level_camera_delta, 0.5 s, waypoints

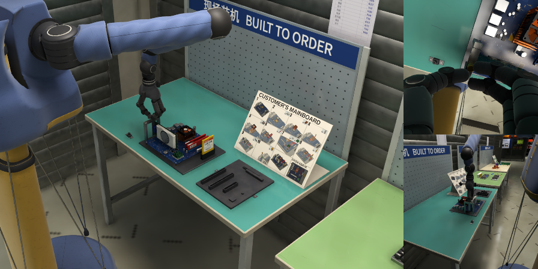R -239 1180 1983, -1 100 1, 84 1 -54, 1, tips 0 -14 159, 15 13 161, -15 6 158. Base. Camera 1309, 0 54 84, 100 -1 0

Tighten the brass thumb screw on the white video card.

R497500506499610501499t500506496i500493497m500500500 B500500500
